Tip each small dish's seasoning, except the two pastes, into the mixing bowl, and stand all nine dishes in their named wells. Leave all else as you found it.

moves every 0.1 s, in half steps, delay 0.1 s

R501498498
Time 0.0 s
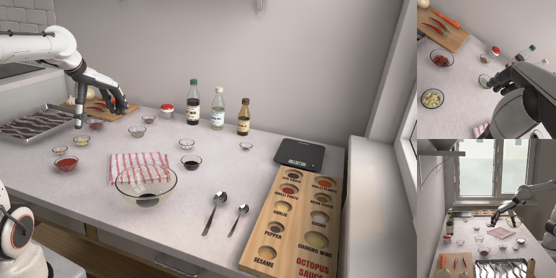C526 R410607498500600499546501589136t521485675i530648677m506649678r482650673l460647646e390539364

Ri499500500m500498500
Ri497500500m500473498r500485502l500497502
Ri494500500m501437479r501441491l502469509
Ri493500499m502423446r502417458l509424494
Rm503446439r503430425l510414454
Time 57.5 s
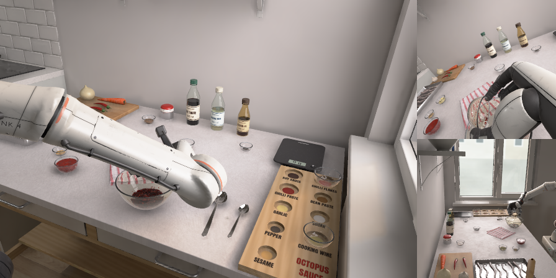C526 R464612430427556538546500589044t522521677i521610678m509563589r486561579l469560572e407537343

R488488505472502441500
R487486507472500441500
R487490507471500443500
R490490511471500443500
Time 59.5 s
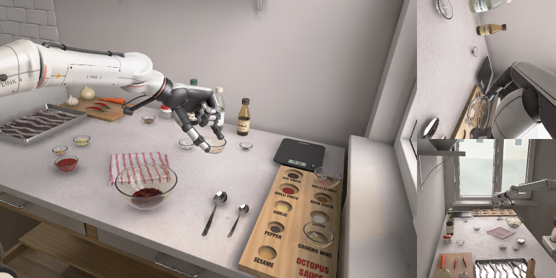C526 R515602455562571467546501589044t522521677i521610678m509563589r486561579l469560572e413540358

R626512530
R623522531502500496500
R622532529
R619546527
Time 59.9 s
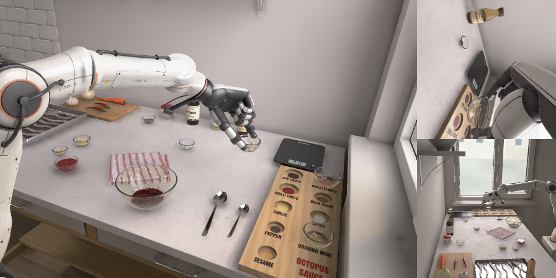C526 R538605462562571467546501589044t522521677i521610678m509563589r486561579l469560572e424545370

R614556527
R606562525
R599564521
R580558516
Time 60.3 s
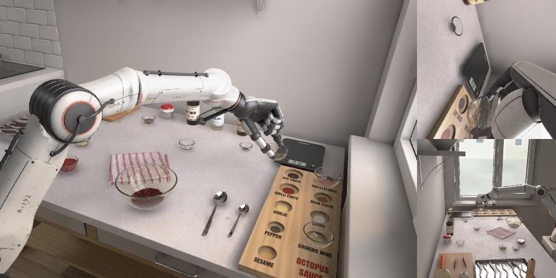C526 R565618470562571467546501589044t522521677i521610678m509563589r486561579l469560572e444561385

R558546509
R534526504
R517512497
hold
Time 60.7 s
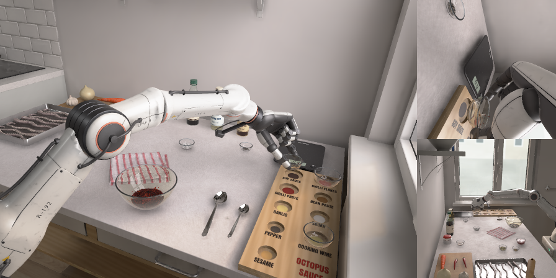C526 R575627473562571467546500589044t522521677i521610678m509563589r486561579l469560572e450569389

R503500495
hold
hold
hold
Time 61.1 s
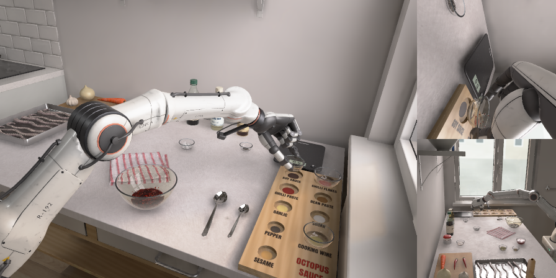C526 R576627472563571468546500589044t522521677i521610678m509563589r486561579l469560572e450569389

hold
hold
R499494497
hold
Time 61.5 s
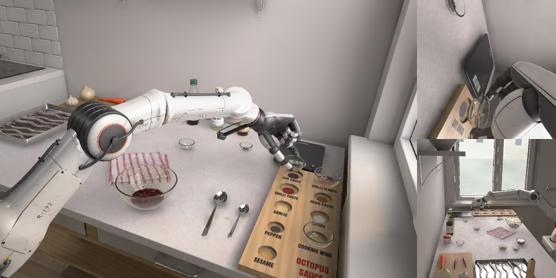C526 R576627472563571468546500589044t522521677i521610678m509563589r486561579l469560572e450568389

hold
hold
hold
R501504498
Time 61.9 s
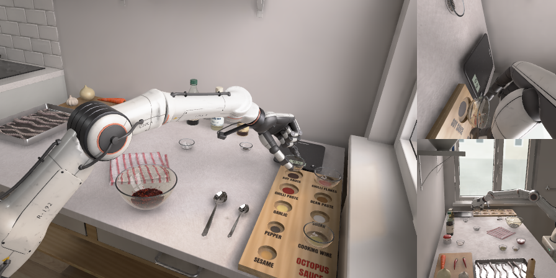C526 R576627472563571468546500589044t522521677i521610678m509563589r486561579l469560572e450568389

R505510498
R508516497
R505518498
R501518498
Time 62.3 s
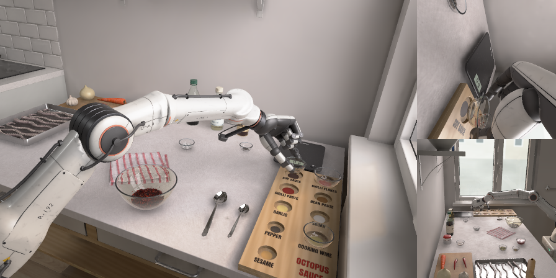C526 R577629472563571468546500589044t522521677i521610678m509563589r486561579l469560572e451570389

R498518499
R498512499
R498508499
hold
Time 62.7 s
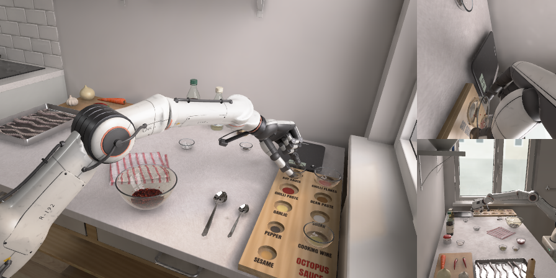C526 R578633472563571468546500589044t522521677i521610678m509563589r486561579l469560572e452570390

hold
hold
Rt500511499i501490499
Rt500504500i500496500
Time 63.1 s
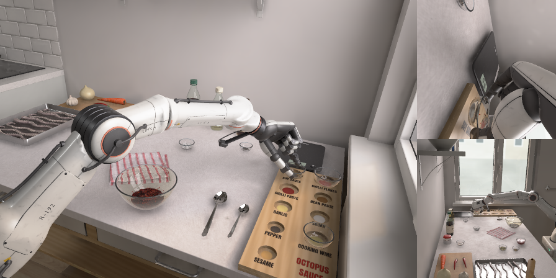C526 R577633472563571468546500589044t522521677i521610678m509563589r486561579l469560572e452570390

Rt500499500i500501500
Rt500499500i500501500
Rt500498500i500502500
Rt500498500i500502500
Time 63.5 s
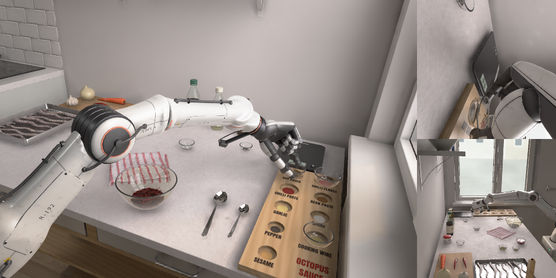C526 R577634472563571468546500589046t522520677i521612678m509563589r486561579l469560572e452570390

Rt500496500i500503500
Rt500498500m500500502r500499501l500499501
Ri500502500m500499508r500498506l501498505
R498496499t500499500i500503500m500497510r500498505l501496506
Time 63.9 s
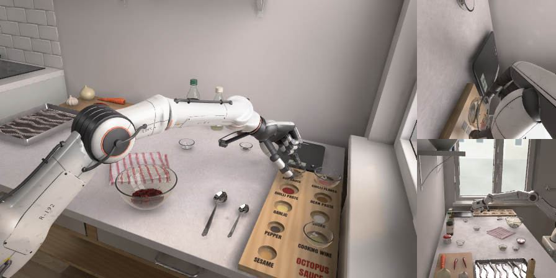C526 R577634472563571468546500589051t522517677i521614678m509563590r486560580l469559572e452570390

R498492499m500498510r500498509l501498507
R492482503m500500508l500499504
R480472508t500503500i500498500m500501506r500499508l501500507
R456468520t500504500i500497500m500501503l501499505
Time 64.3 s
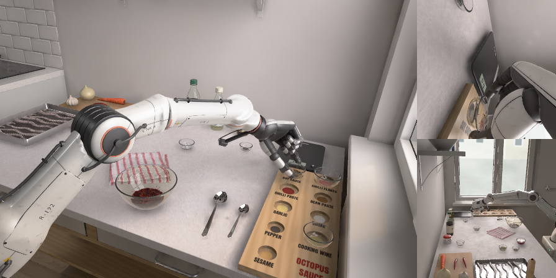C526 R576631472563571468546500589052t522516677i521617678m509561603r486558590l469556580e450569389

R431472530t500502500i500499500
R406474544t500502500i500497500
R391480552t500507499i501492499m500500497r500500497l500501498
R379486557t500502500i500498500m500500501r499500500l500501500
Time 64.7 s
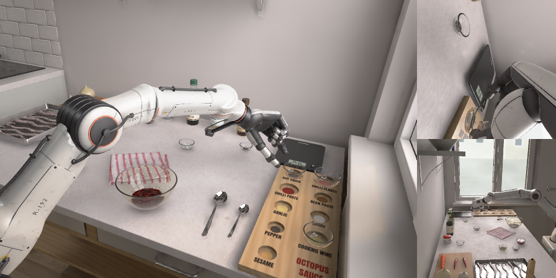C526 R560626480563571468546499589047t522519677i521614678m509562605r486557594l470555585e441563390

R376490558t500498500i500502500m500500501r500500501l500500501
R373492559
R373496559
R376498558
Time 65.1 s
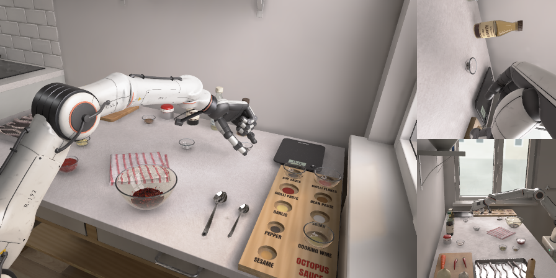C526 R534624493564570468546499589047t522519677i521613678m509562605r486557594l469555585e430560393

R376500558
R376506558
R378508559
R383510557
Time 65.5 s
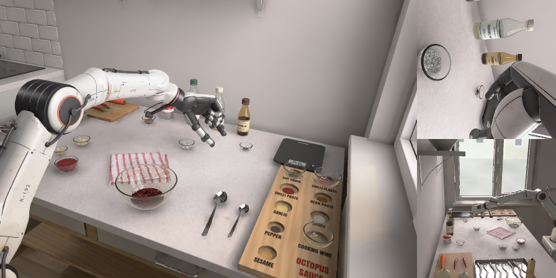C526 R510624505563570468546499589047t522519677i521613678m509562605r486557594l469555585e423561398

R388512553
R409512541499500502500
R434510529
R465506516
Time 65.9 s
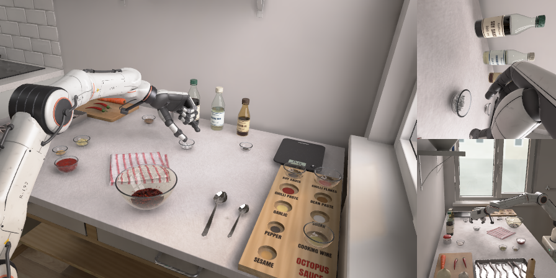C526 R485627517563570468546500589047t522519677i521613678m509562605r486557594l469555585e413566406

R487502504
R498498499
hold
hold
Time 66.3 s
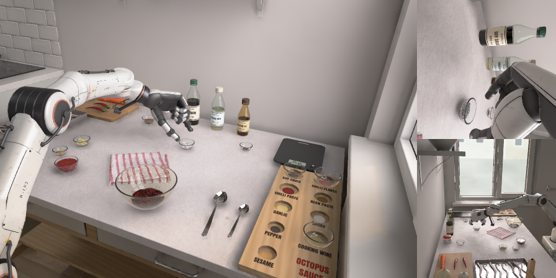C526 R482628519563570467546500589047t522519677i521613678m509562605r486557594l469555585e413567407

hold
hold
hold
hold
